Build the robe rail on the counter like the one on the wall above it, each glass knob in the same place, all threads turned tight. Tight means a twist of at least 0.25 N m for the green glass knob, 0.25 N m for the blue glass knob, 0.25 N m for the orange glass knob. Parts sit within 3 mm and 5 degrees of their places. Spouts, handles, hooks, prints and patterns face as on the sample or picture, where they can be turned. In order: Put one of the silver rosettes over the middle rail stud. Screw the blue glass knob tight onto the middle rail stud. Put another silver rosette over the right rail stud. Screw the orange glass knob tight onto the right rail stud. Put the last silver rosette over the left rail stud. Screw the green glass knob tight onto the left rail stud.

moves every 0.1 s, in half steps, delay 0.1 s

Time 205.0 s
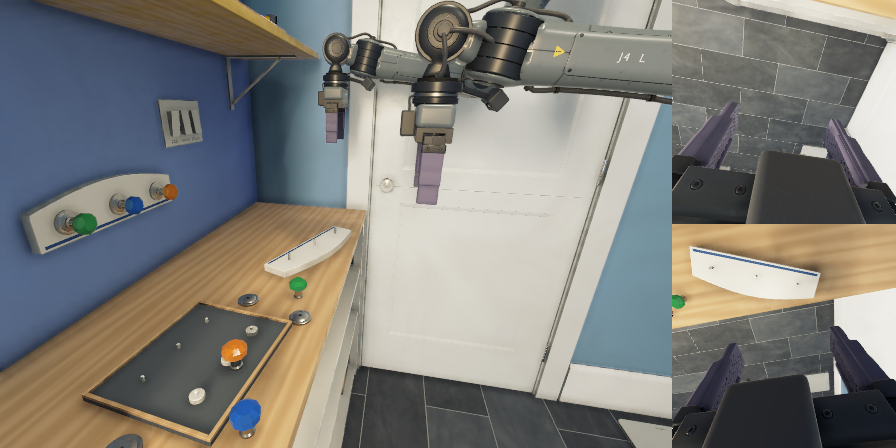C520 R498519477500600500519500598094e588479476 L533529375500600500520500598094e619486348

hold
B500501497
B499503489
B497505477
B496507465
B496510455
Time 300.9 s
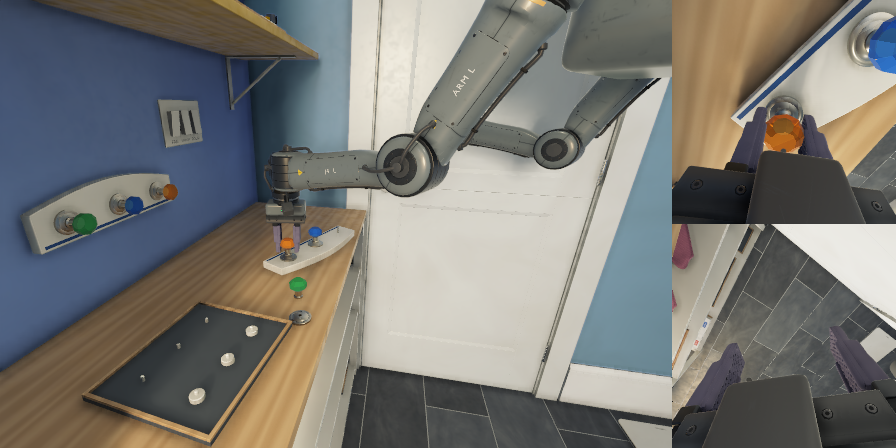C520 R577560521500600500583500556094e639520456 L468587443500600500599500490036e530518382

L502508495500608500500
L502508496500608500500
L502508496500608500500
L501508497500608500500
L501508497500606500500
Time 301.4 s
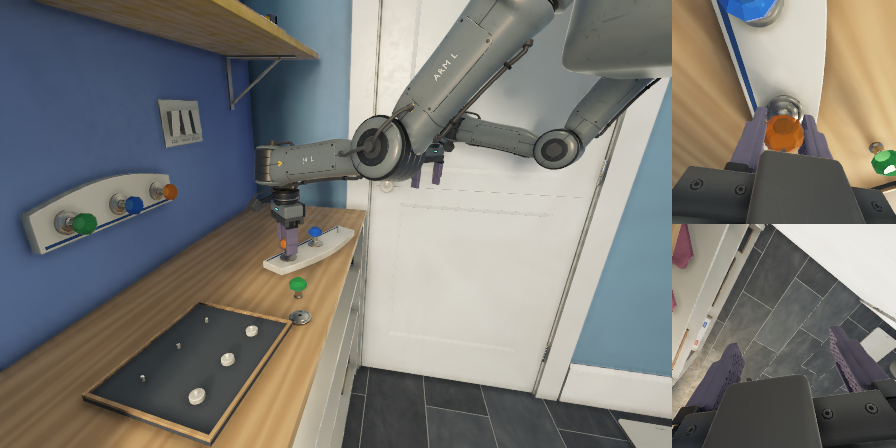C520 R577560521500600500583500556094e639520456 L468587443500600500544500410036e519513382

L501508497500606500500
L502508496500608500500
L502508496500608500500e475482493
L502508496500608500500e478484494
L502508496500600500500e479482496
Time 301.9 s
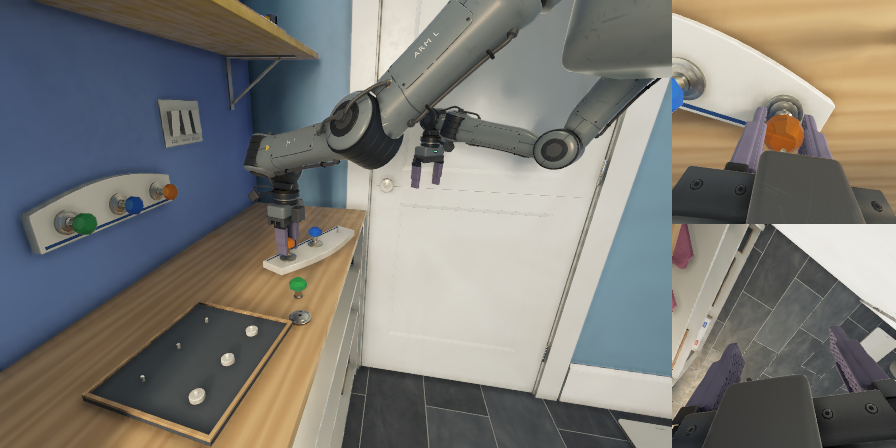C520 R577560521500600500583500556094e640520456 L468587443500600500447500415036e509506380

L502508496500562500500
hold
L503508498500504500500
hold
L503508498500500500513
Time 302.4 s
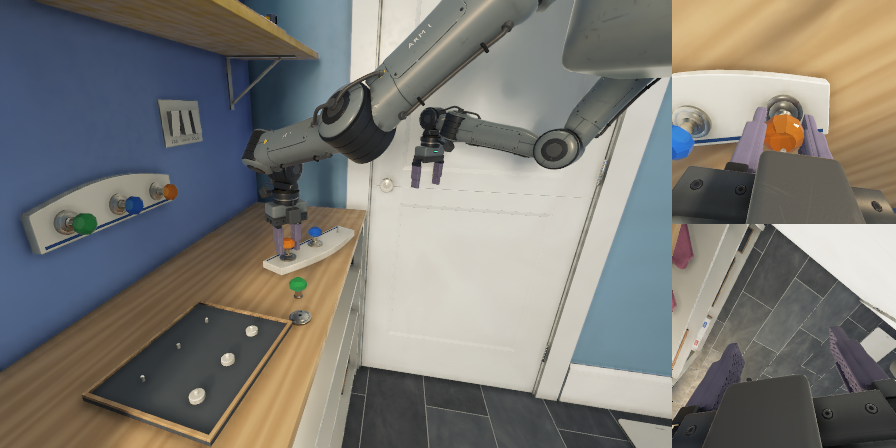C520 R577560521500600500583500556094e639520456 L468587443500600500419500441036e506503380

hold
hold
hold
L502504499
hold
hold
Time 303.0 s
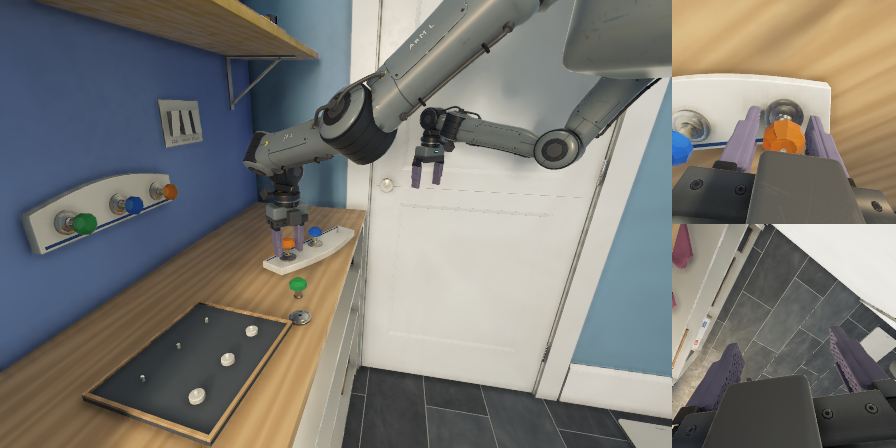C520 R577560521500600500583500556094e640520456 L469588443500600500419500441049e506503380

hold
L500498500500454500500
L500496500500410500500
L501498502500396500500
L500498500500394500500e530526504
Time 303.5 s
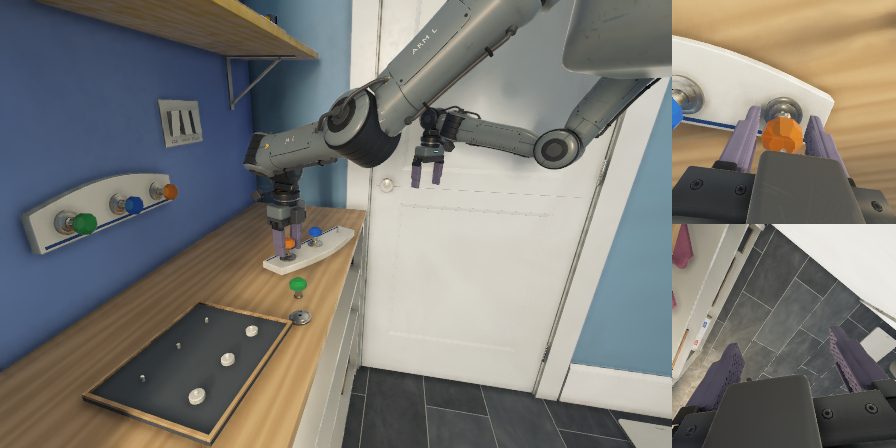C520 R577560521500600500583500556094e639520456 L468587443500600500452500412049e508505380

L500498500500394500500
L502500499500394500500
L498500501500394500500
L498500501498394501500e542526506
L500500500498394501500
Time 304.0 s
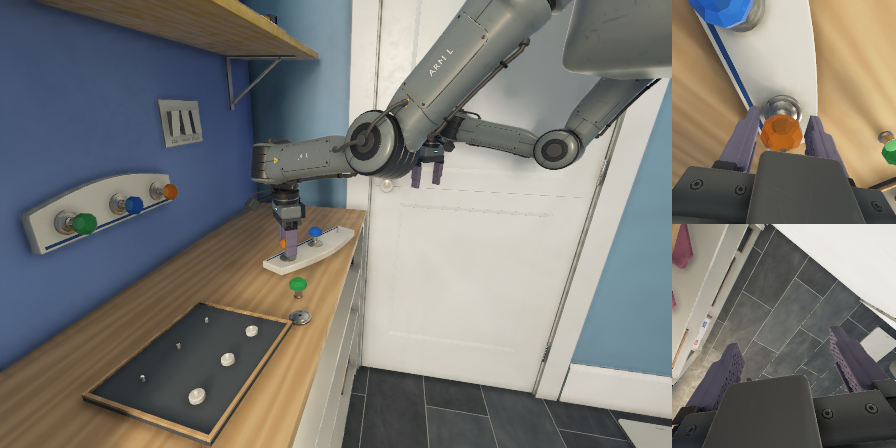C520 R577560521500600500583500556094e639520456 L468587443500600500550500413049e516511381

L503502501501396502500
L500500500501396502500
L499500498500394500500
L500500500500394500500
L501500502498396501500
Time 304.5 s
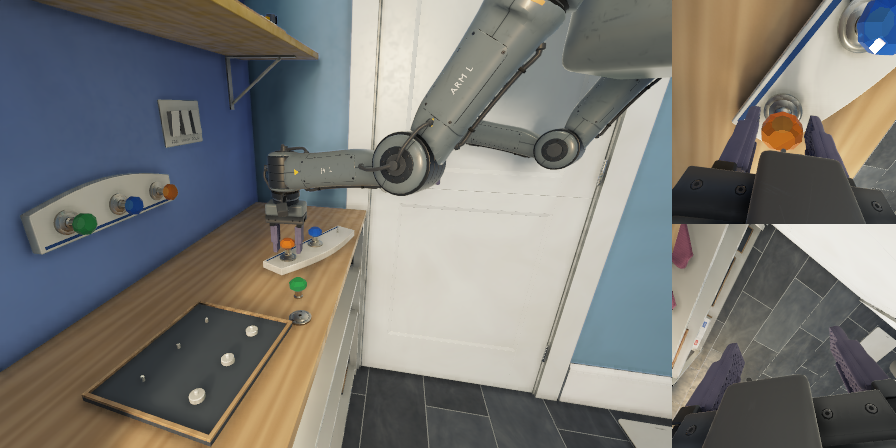C520 R577560521500600500583500556094e639520456 L468587443500600500600500497049e528518382

L498500501498396501500
L498500501501396502500
L500500500501396502500
L502500499500394500500
L498500501500394500500
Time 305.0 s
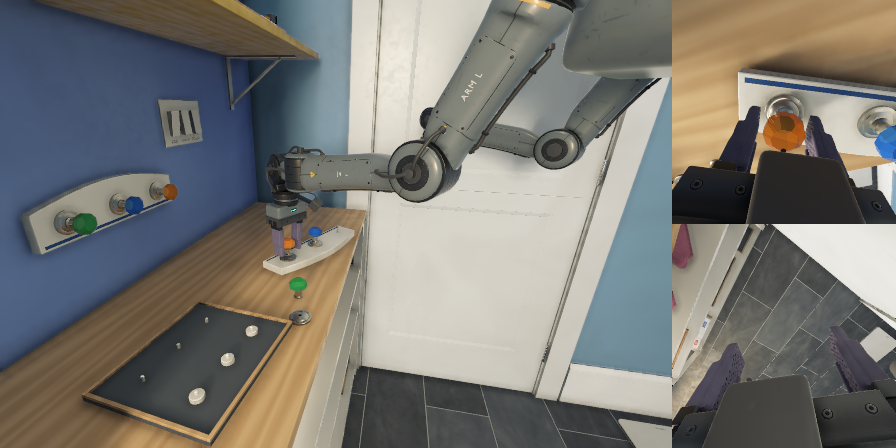C520 R577560520500600500583500556094e639520456 L468587443500600500556500583049e535520383

L498500501500396500500
L500500500500396500500
L500500500498394501500
L498500501498394501500
L498500501500396500500
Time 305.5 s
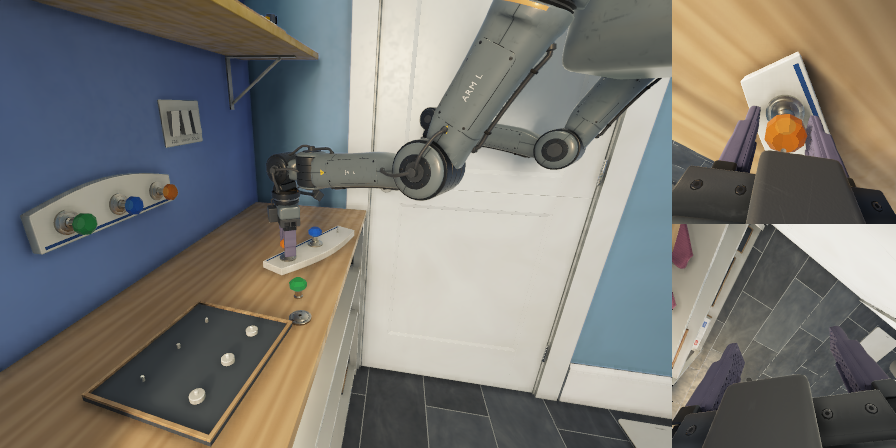C520 R577560521500600500583500556094e639520456 L468587443500600500458500591049e537520386

L500500500500396500500
L500500500500394500500
L500500500498394501500
L500500500498396501500
L500500500500396500500
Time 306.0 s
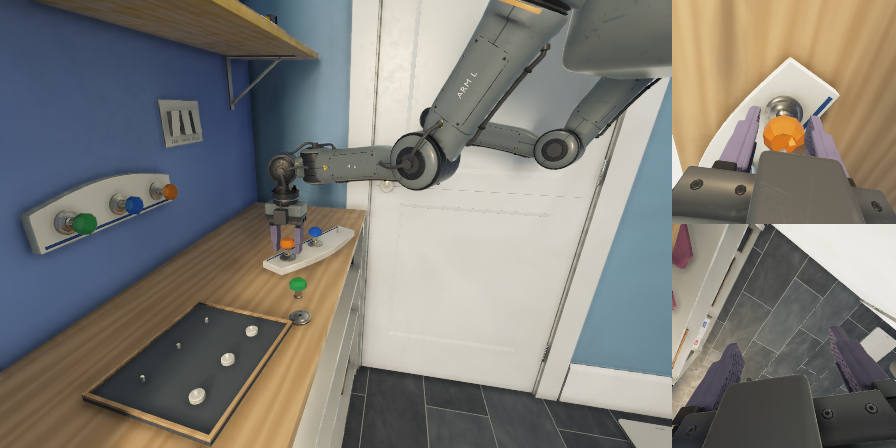C520 R577560521500600500583500556094e640520456 L468587443500600500401500513049e537518393

L500500500500394500500e496482534
L500500500498394501500
L500500500498396501500
L499498503500396500500
L500500500500402500500
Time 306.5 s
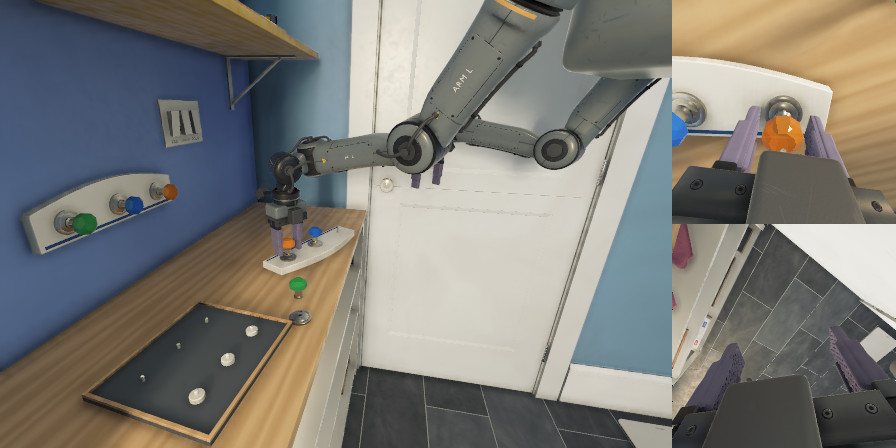C520 R577560521500600500583500556094e640520456 L468587443500600500437500423049e537512403

L502500499500440500500
hold
hold
L498500501499500498500
hold
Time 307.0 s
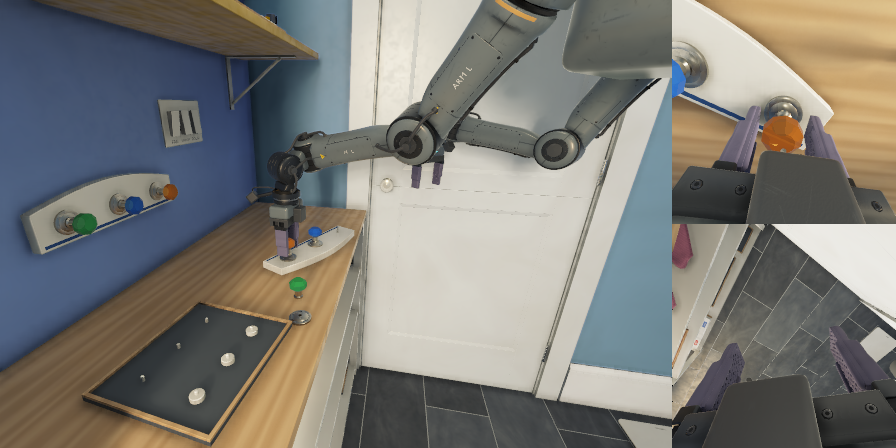C520 R577560521500600500583500556094e639520456 L468587443500600500469500405049e537508409

hold
L502500499500502500478
hold
hold
hold
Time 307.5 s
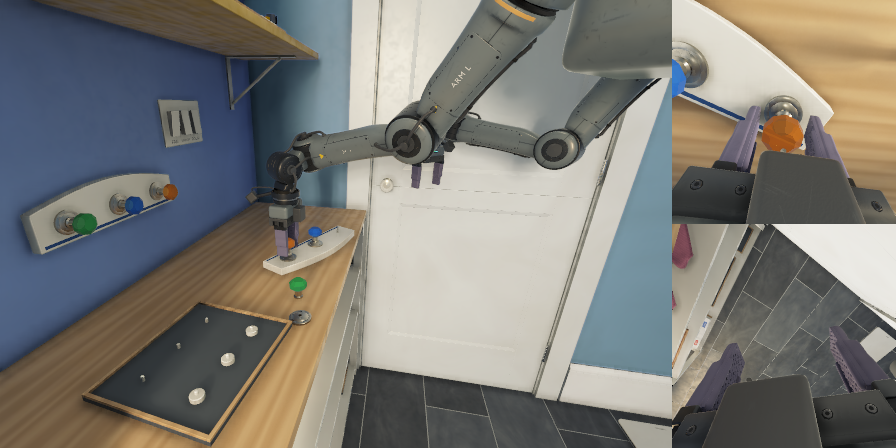C520 R577560521500600500583500556094e639520456 L468587443501600500469500405049e536508409

hold
hold
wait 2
L499502498501544502500e503516477
L499504498501590502500
L501506497500606500500
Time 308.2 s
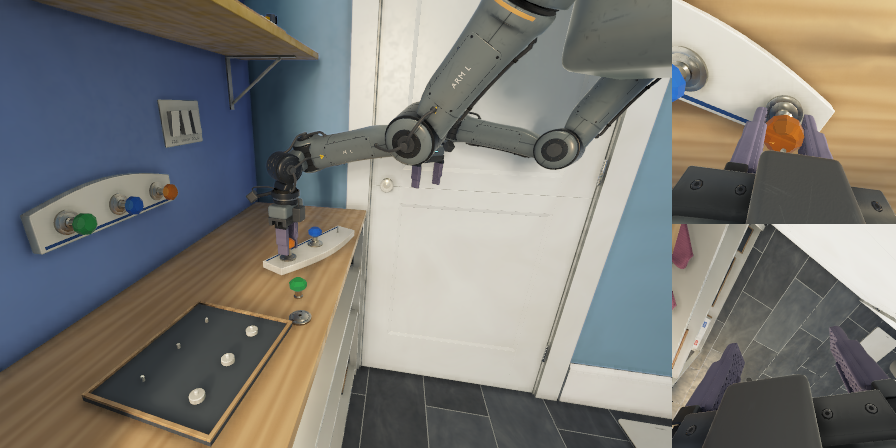C520 R577560521500600500583500556094e639520456 L468587443500600500457500410036e536509407

L501506497500606500500e505530456
L502506499501606502500
L502506499500608500500
L503508498500608500500
L503506498500608500500
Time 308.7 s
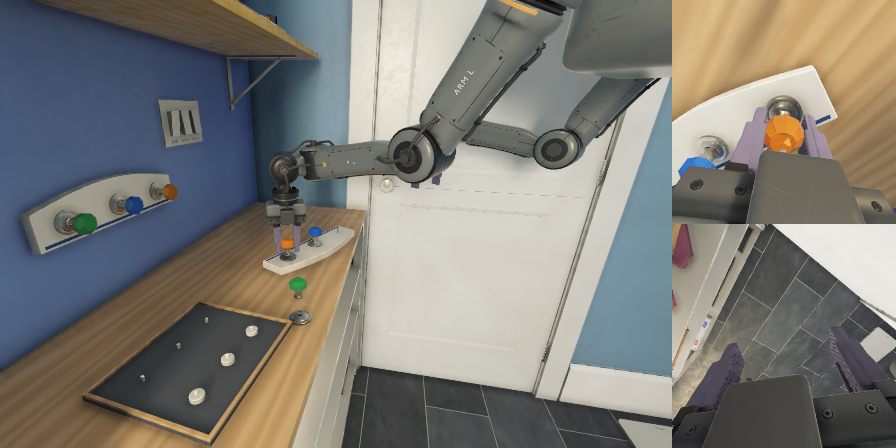C520 R577560521500600500583500556094e639520456 L468587443500600500402500478037e537516396

L503506498500608500500
L503508498500608500500
L503508498500608500500
L505508497500608500500
L505508497500608500500
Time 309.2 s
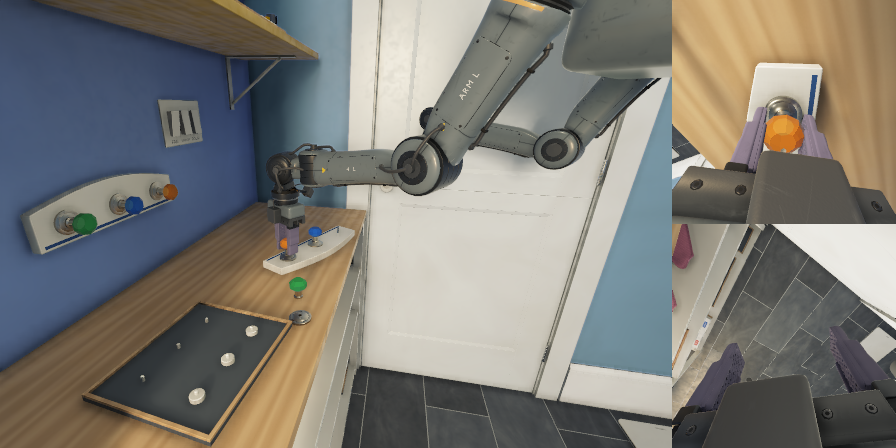C520 R577560521500600500583500556094e639520456 L468587443500600500431500572036e537519388

L504508495500608500500
L504508495500606500500
L504508495500606500500
L504508495500608500500
L502508496500608500500
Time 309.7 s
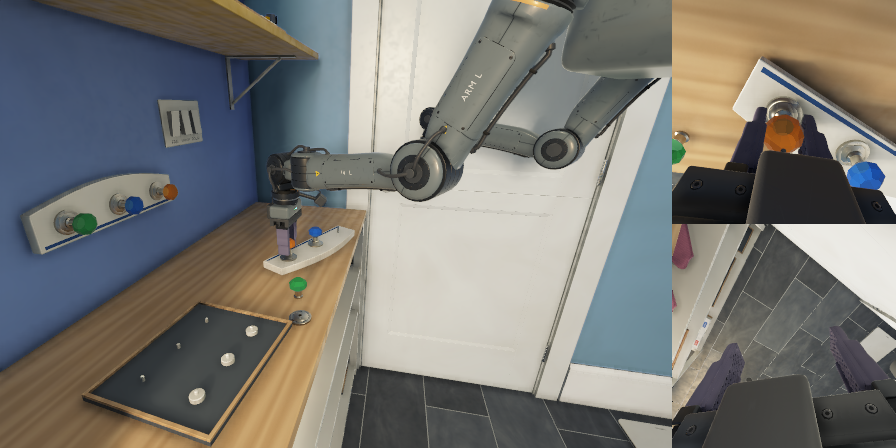C520 R577560521500600500583500556094e639520456 L468587443500600500534500594036e536520384

L502508496500608500500
L502508496500608500500
L502508496500606500500
L502508496498606501500e464486493
L502508495498608501500e459484493
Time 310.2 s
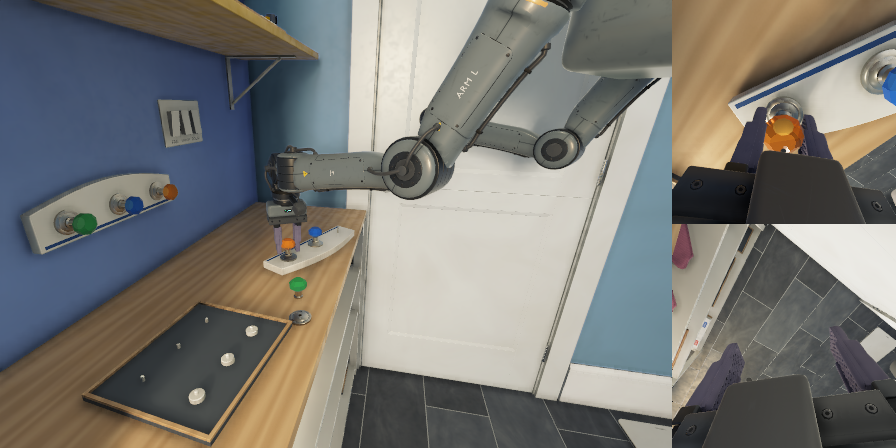C520 R577560521500600500583500556094e640520456 L468587443500600500598500521036e531519382

L502508495498608501500
L502508495498608501500
L500508496498608501500
L500508496498608501500
L501508497500606500500
